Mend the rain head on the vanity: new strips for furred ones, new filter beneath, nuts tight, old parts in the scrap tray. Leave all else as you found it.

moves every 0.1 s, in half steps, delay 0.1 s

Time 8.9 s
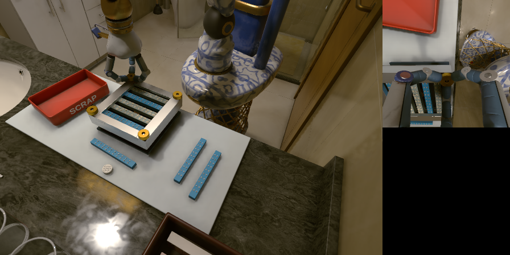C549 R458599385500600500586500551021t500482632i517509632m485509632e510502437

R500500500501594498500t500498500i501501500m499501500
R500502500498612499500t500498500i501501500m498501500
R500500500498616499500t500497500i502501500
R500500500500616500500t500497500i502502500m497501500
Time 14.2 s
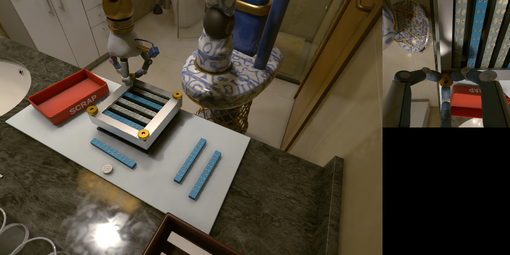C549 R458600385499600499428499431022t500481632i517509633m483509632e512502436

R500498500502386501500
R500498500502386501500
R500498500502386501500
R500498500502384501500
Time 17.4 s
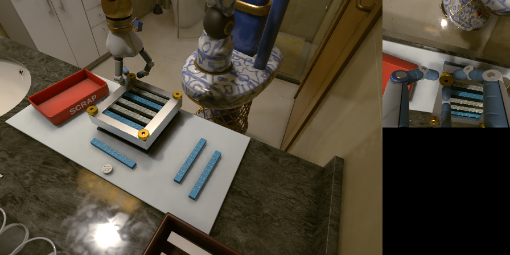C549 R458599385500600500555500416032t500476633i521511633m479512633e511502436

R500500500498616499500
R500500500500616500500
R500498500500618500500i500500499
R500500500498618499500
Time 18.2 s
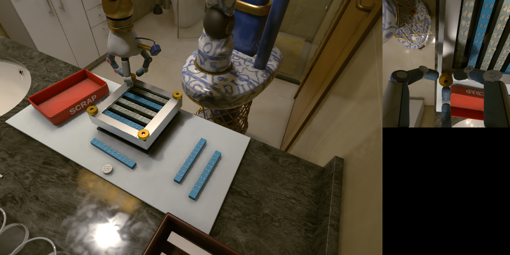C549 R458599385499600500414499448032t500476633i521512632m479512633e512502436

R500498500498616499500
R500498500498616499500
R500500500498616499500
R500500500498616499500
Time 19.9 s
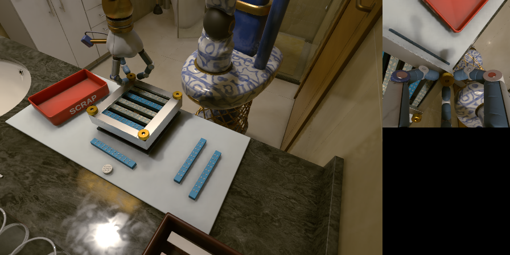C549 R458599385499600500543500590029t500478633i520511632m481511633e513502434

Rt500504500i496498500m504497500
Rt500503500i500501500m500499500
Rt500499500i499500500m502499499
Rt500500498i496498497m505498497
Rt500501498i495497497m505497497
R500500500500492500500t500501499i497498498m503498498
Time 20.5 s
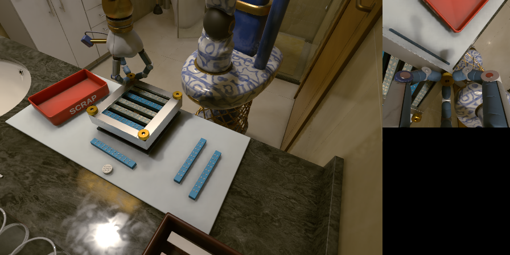C549 R458599385499600500543500590024t500481632i518510633m484510633e513502434

R500500500500452500500i497499499
R500500500500410500500
R500500500500388500500i497498499m504499498
R498500499500384500500m505499498
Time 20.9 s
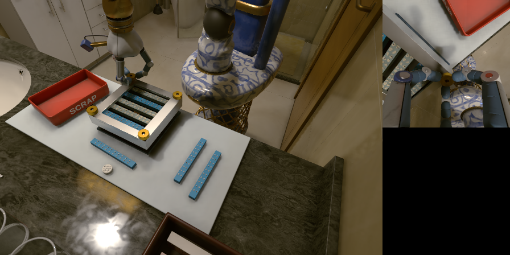C549 R458599385500600500500500600023t500481632i517511632m483508633e513502435

R498500499500382500500t500501499i497496498
R498500499502382501500t500502499m506499497
R500500500502382501500
R498500499500382500500
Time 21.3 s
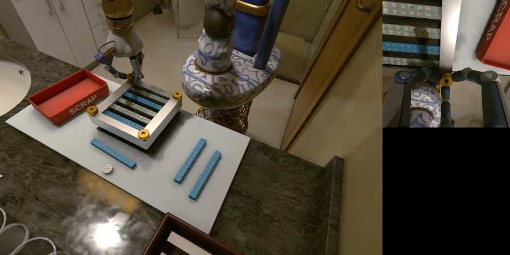C549 R458599385500600500424500565022t500481631i516510632m484508633e512502435

R499500498500384500500
R499500498500384500500
R501500498500382500500
R501500498502382501500
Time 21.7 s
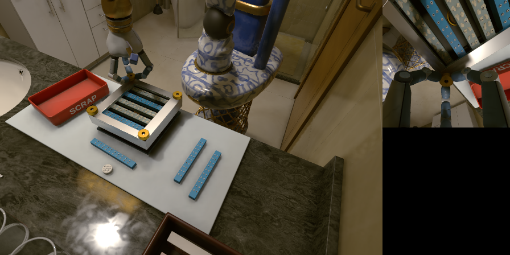C549 R458599385501600499401501485022t500481632i516510632m484508632e512502435

R501500498502382501500
R501500498500382500500
R500500500500382500500
R500500500500382500500
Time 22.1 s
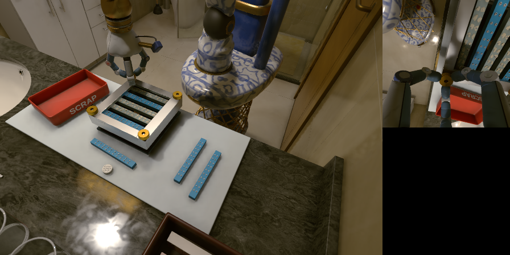C549 R458599385501600500438500421022t500481632i516510632m484508632e511502436

R501500498502382501500
R502502501501384502500
R502502501500384500500
R502500501500382500500
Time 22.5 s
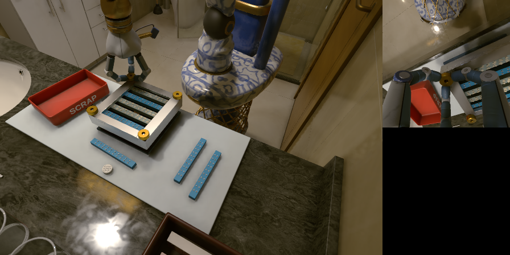C549 R458599385500600500520500402021t500481632i517510632m484508632e511502436

R500500500500382500500
R502500501499382502500i498496498m505500498
R499502502501382502500
R499502502502384501500
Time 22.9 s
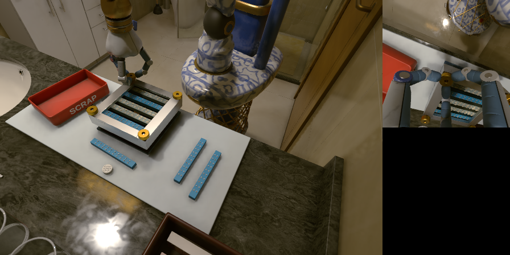C549 R458599385500600500587500451021t500481632i517509632m484508632e511502436

R499500502500384500500
R499500502500390500500
R499502502500430500500
R499502502500474500500
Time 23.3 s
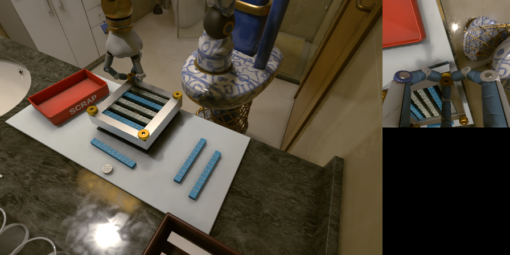C549 R458599385500600500594500533021t500481631i517509632m485509632e510502437

hold
hold
R499500502500506500500i498498499m503499498
R499500502500518500500t500501500i499499500m501500500
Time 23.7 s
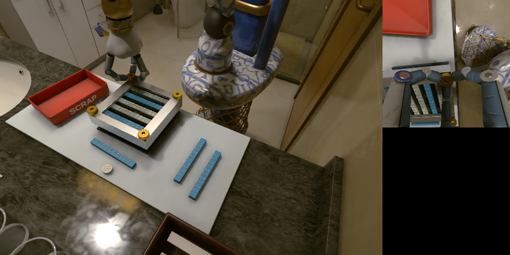C549 R458599385500600500590500544021t500481631i517509631m485509632e510502437

R499502502500556500500t500499500i501500500m499500500
R499502502500594500500i501501500m499501500
R499500502498614499500t500498500i502501500m498501500
R498500499498616499500t500498500i502502500
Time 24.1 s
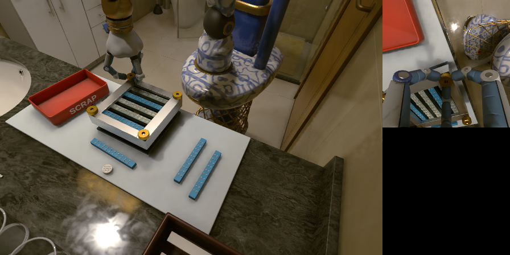C549 R458599385500600500600500497025t500480632i518509632m483511632e511502437

R498500499500616500500t500497500m498501500
R501500498501616498500t500499500
R500500500500618500500t500499500m498501500
R500500500500618500500
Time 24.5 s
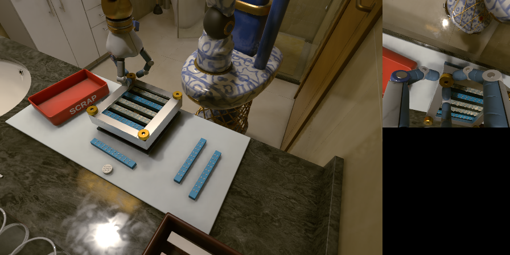C549 R458599385500600500571500430029t500477632i520511632m481511633e511502436

R500498500498616499500i501501501
R500498500498616499500t500499501m499500500
R500500500500616500500
R500500500501616498500
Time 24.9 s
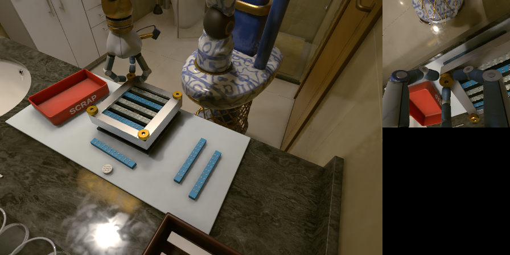C549 R458599385500600500482500402031t500476632i521511633m480512633e511502436

R500500500498616499500
R500500500498616499500
R501500498500616500500
R500500500500616500500
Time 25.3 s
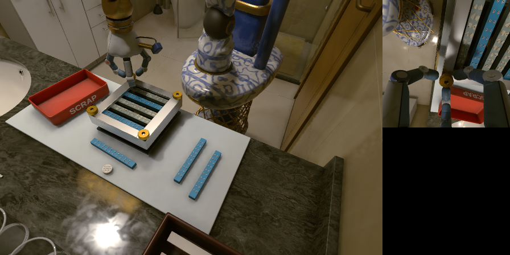C549 R458599385500600500420500440032t500476633i521511633m479512633e512502435

R500500500500616500500
R500498500498618499500
R500500500498618499500
R500500500500616500500
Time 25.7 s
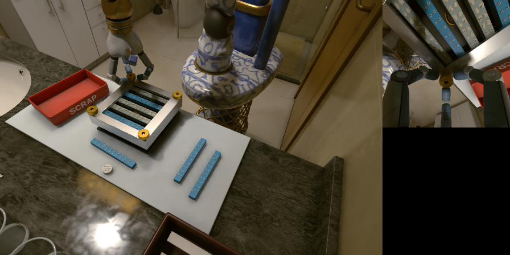C549 R458599385500600500405500531032t500476633i521511633m479512633e512502435

R500500500500616500500
R500500500500616500500
R500498500498616499500
R500498500500616500500
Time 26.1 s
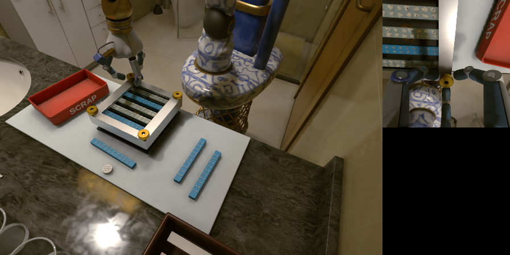C549 R458599385500600500461500592032t500476633i521511633m479512633e512502434

R500500500500616500500
R500500500500610500500
R500500500500570500500
R500500500
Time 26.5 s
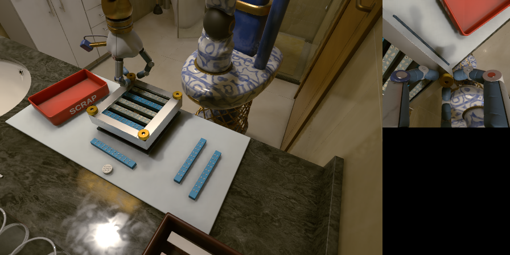C549 R458599385500600500539500592032t500476633i521511633m479512633e513502434

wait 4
R500500500
hold
hold
Rt500505500i495498500m504498500
R500500500
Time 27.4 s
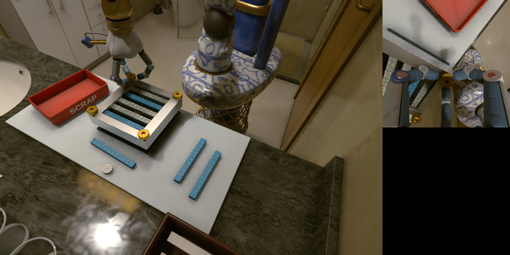C549 R458599385500600500543500590032t500476633i521511633m479512633e513502434

Rt500505500i495498500m504498500
Rt500504500i500500499m504497500
Rt500499499i498499499m501499499
Rt500501498i495497497m504498497
R500500500500476500500m503499497
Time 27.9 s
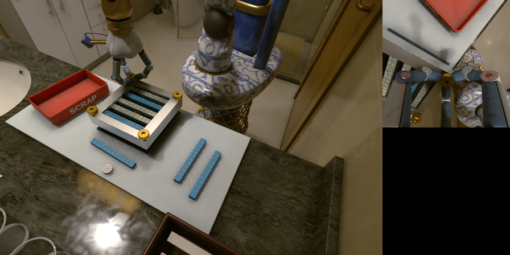C549 R458599385500600500543500590023t500481633i518510633m483510633e513502434

R500500500500430500500t500501499i496498498m503499498
R500500500500396500500
R500500500500384500500i497497498
R501498498500382500500i497496498
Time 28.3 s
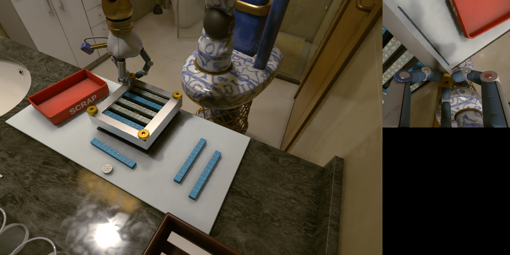C549 R458600385500600500501500600023t500481632i516511632m483509632e513502434

R498498499500382500500t500502499m504499498
R498500499499384502500
R500500500499384502500
R500498500500382500500i497496498
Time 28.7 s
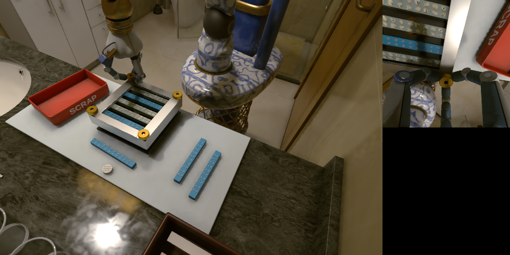C549 R458600385500600500425500566022t500481632i516510632m483509632e512502435

R500498500500382500500
R501500498500382500500
R500500500502384501500
R500498500502384501500
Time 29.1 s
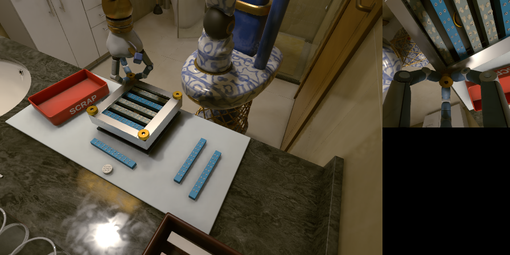C549 R458600385500600499403500475022t500481632i516509632m483509632e512502435

R500498500499382502500
R500500500499382502500
R500500500502384501500
R500498500502382501500
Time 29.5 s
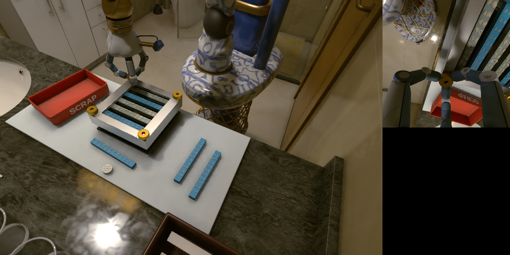C549 R458599385500600499456499410022t500481632i516509632m484509632e511502436

R498498499500382500500
R500500500499384502500
R500500500499384502500
R500498500502382501500
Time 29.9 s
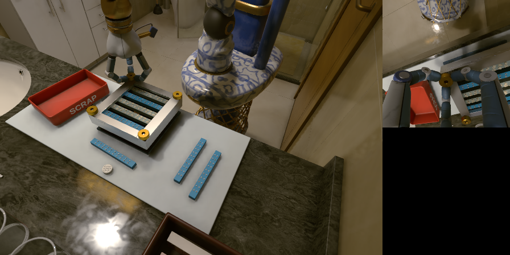C549 R458599385500600499529499404022t500481632i516509633m484509632e511502436

R498498501502382501500
R498500501499384502500
R498500499499384502500
R498498499500382500500i496496497
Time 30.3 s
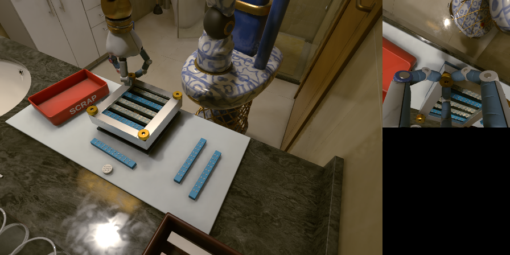C549 R458599385500600499595500469022t500481632i516509633m484509632e510502436

R498498501500382500500m503498499
R498500501499408502500
R498500499499454502500
Ri497496497
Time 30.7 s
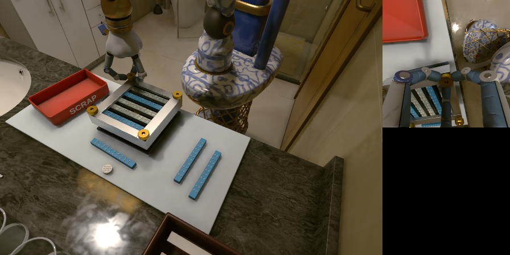C549 R458599385500600499591500540022t500481632i516509632m484509632e510502437

hold
hold
R498498499500506500500t500501500i498498499m502499499
R498498499500518500500t500500501i500500501m501500500
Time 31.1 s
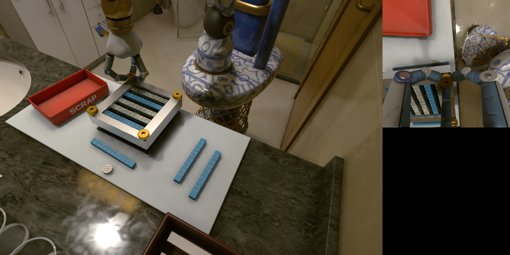C549 R458599385500600499591500542022t500481632i516509632m484509632e510502437

R498500499500556500500t500499500i501500500m499500500
R498500499500594500500t500498500i501501500m498500500
R500500500501614498500t500497499i502501499m497500499
R500500500501616498500t500497499i502502499m497501499
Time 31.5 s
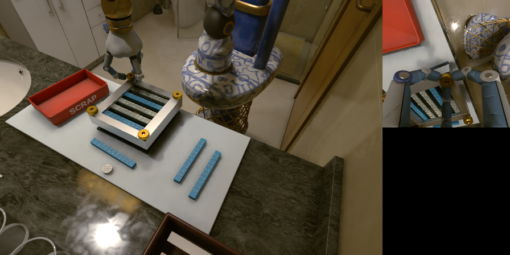C549 R458599385500600499600500506025t500480632i518510633m482510633e510502437

R500500500501616498500t500498500
R500500500500618500500t500499500i501501500
R500500500500618500500m499501501
R500500500498616499500t500499501
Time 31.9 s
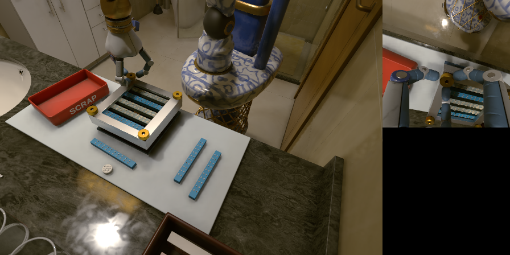C549 R458599385500600500569500428030t500477632i520511632m480511632e511502436

R500500500498616499500
R502500501499616498500i501500500
R500498500501616498500
R500498500501616498500
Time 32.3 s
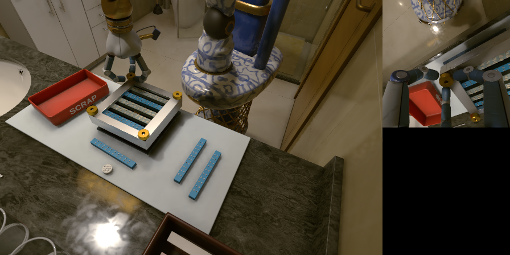C549 R458599385500600499491499400032t500476633i520512632m479512633e511502436

R500500500500616500500
R500500500500618500500
R500500500498618499500
R500500500498616499500
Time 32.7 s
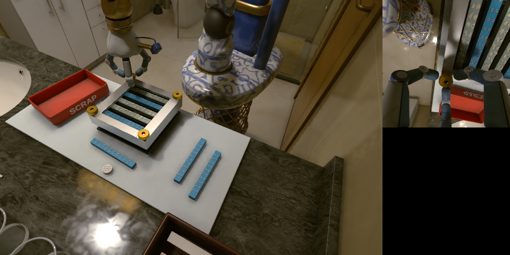C549 R458599385500600500419500442032t500476633i521512632m479512633e512502435

R500500500500616500500
R501500498501616498500
R500500500499616498500
R500500500498616499500
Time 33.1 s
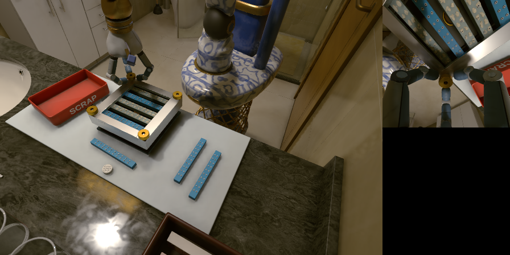C549 R458599385500600500403500523032t500476633i521512632m479512633e512502435

R502498501500618500500
R500498500500618500500
R500500500500616500500
R500500500500616500500
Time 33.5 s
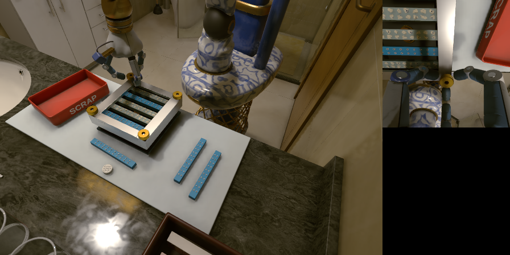C549 R458599385500600500454500589032t500476633i521512632m479512633e512502434

R500500500500616500500
R500500500498608499500
R500500500498570499500
hold
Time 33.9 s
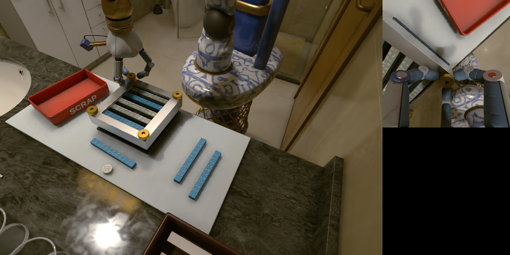C549 R458599385500600499541501591032t500476633i521512632m479512633e513502434

R500498500500504500500
hold
R500500500t500503500i498499500m503499500
Rt500505500i496498500m505498500
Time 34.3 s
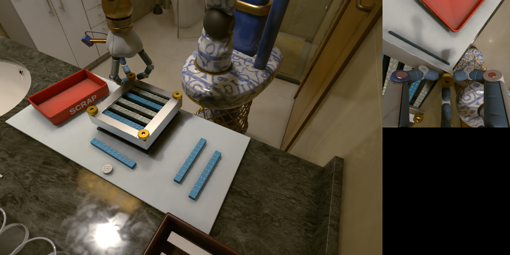C549 R458599385500600499546501589031t500477633i521511632m480512633e513502434

Rt500505500
Rt500504500i496498500m504497500
Rt500503500i500501500m500499500
Rt500499499i498499499m502499498
Rt500501498i495498497m505497497
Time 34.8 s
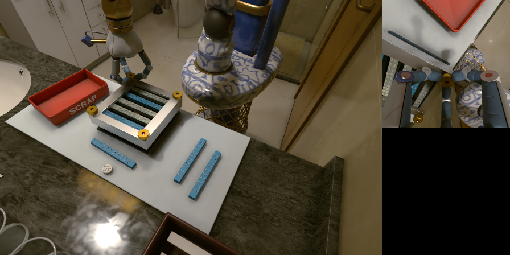C549 R458599385500600499546501589024t500481633i518510633m483510633e513502434

Rt500502497i494496496m506497496
R500500500500492500500t500503498i495497497
R500498500500452500500
R500498500502408501500t500502499
R500498500502388501500
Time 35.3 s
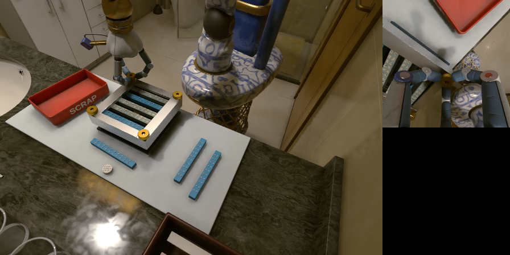C549 R458599385500600500513500599022t500481632i517510632m484509632e513502434

R500498500500384500500
R499498498501382498500
R499498498500382500500
R501498498500382500500
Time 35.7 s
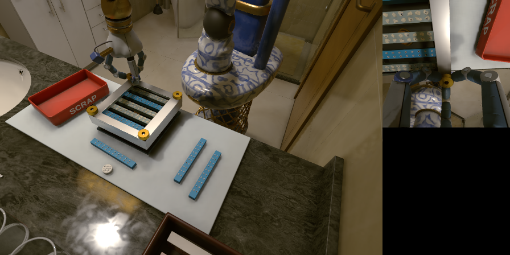C549 R458599385501600500442500582022t500482632i516510632m483509632e512502434

R500498500500382500500m507498497
R500498500502382501500i497497498
R500498500500384500500
R499498498500384500500
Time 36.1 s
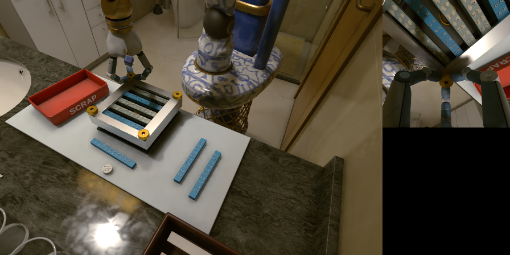C549 R458599385500600501400500509022t500481632i516509632m483509632e512502435

R499498498500382500500
R501498498502382501500
R501498498502382501500
R501498498500382500500
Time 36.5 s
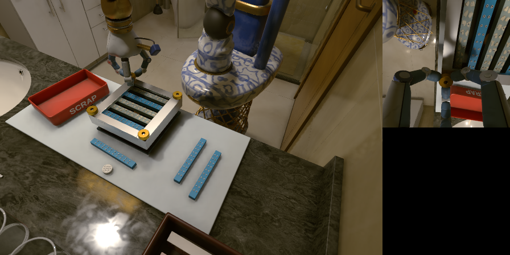C549 R458599385500600501428501430022t500481632i517509632m483509632e511502435

R501498498501382498500
R501498498500382500500
R501498498500384500500
R500498500500384500500
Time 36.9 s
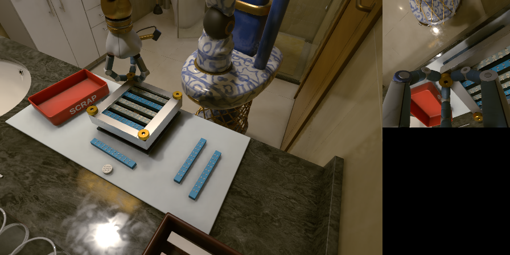C549 R458599385500600500507500400022t500480632i517508632m484509632e511502435

R500500500502382501500
R500500500502382501500
R500500500500382500500
R500500500500384500500
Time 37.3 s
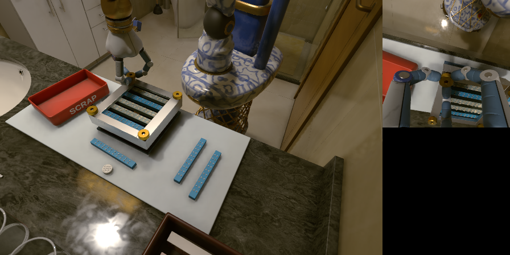C549 R458599385500600501580500440022t500481632i518508632m485509632e511502436

R500498500500384500500
R500496500500382500500i495499498m503497498
R500496500500390500500
R500494500500430500500
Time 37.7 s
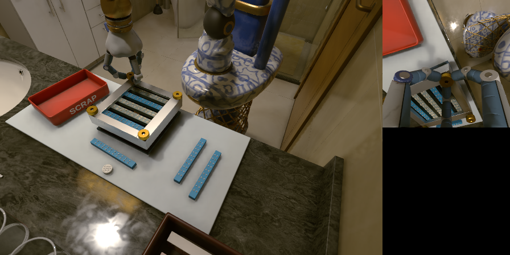C549 R458599385500600500595500530022t500481632i517509632m485509632e510502437

R500492500m504497497
R500494500500496500500
hold
hold
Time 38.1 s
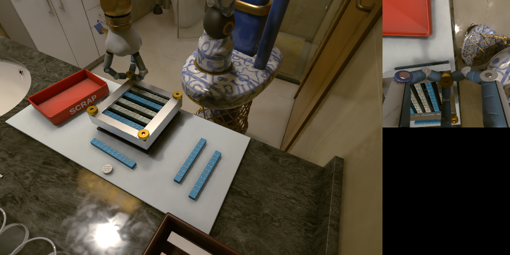C549 R458598385500600500591500541022t500481632i517509632m484509632e511502437

R511480493500518500500
R527464485500538500500
R560474468500566500500
R586492449500590500500
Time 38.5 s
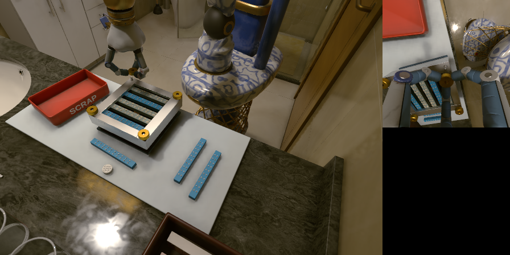C549 R464593381500600500599500515022t500481632i517509632m484509632e514501438

R604500439500604500500
R608502439498610499500
R608504439499612498500
R609506437499612498500
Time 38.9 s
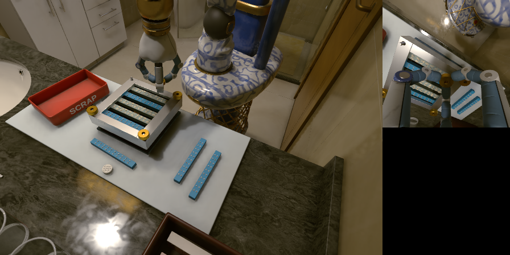C549 R486593369499600500580501441022t500481632i517509632m484509632e518501437

R607512436499610498500
R604522439499610498500
R586548451499608498500
R563574463499598498500e482514449
